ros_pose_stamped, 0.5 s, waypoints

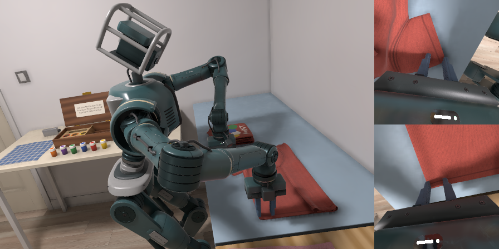R 402 -322 823, 0 0 -100, 100 -1 0, 30. L 314 -9 821, -1 -1 -100, -100 0 1, 30. Base. Camera 241 -934 1408, -6 92 -39, 99 0 -15
right_pose: {position: {x: 0.4023, y: -0.3221, z: 0.8231}, orientation: {x: -0.710, y: -0.705, z: -0.001, w: 0.001}}
right_gripper: {position: 0.0302}
left_pose: {position: {x: 0.3137, y: -0.0094, z: 0.8212}, orientation: {x: 0.706, y: -0.708, z: -0.001, w: 0.006}}
left_gripper: {position: 0.0298}
base: {forward: 0.0000, left: 0.0000, turn_left: 0.000}

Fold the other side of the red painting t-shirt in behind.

right_pose: {position: {x: 0.4035, y: -0.3223, z: 0.8122}, orientation: {x: -0.710, y: -0.705, z: -0.001, w: 0.001}}
left_pose: {position: {x: 0.3137, y: -0.0099, z: 0.8102}, orientation: {x: 0.706, y: -0.708, z: -0.001, w: 0.006}}
base: {forward: -0.0003, left: 0.0000, turn_left: 0.000}
